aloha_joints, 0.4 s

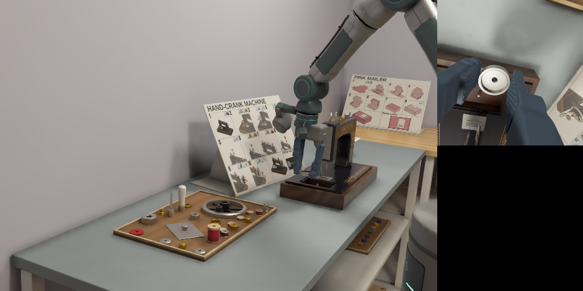R joints 45 32 108 -1 35 72, 412 -381 103, 5 -6 -100, 90 -43 7, 37. Torso joints 167. Base. Camera 498 1157 521, 10 -97 -23, -99 -11 5
[0.778, 0.559, 1.893, -0.019, 0.610, 1.254, 0.41, 0.167, 0.000, 0.000, 0.000]

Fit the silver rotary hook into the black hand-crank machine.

[0.810, 0.585, 1.927, -0.029, 0.555, 1.262, 0.38, 0.167, 0.000, 0.000, 0.000]
